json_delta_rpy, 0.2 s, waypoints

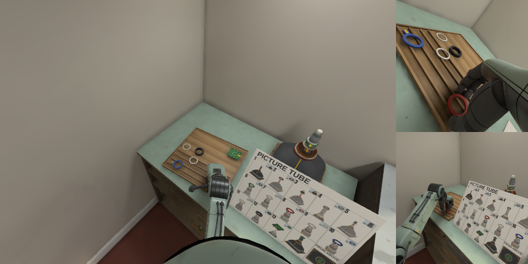R 508 155 31, 7 3 -100, 94 34 8, 51, tips 20 21 149, 31 91 150, 8 91 150, -14 48 79. Base. Camera 102 34 819, 62 30 -72, 43 -90 0

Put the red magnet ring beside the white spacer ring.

{"arm": {"position": {"x": 0.1, "y": 0.1, "z": -2.3}, "rotation": {"roll": -0.9, "pitch": 1.8, "yaw": 0.0}, "thumb": {"thumb_x": -0.1, "thumb_y": -0.1, "thumb_z": 0.0}, "index": {"index_x": 0.0, "index_y": 0.2, "index_z": 0.0}, "middle": {"middle_x": 0.0, "middle_y": -0.7, "middle_z": -0.1}, "ring": {"ring_x": 0.0, "ring_y": 0.0, "ring_z": 0.1}}, "base": {"forward": -0.1, "left": 0.0, "turn_left": 0.0}}
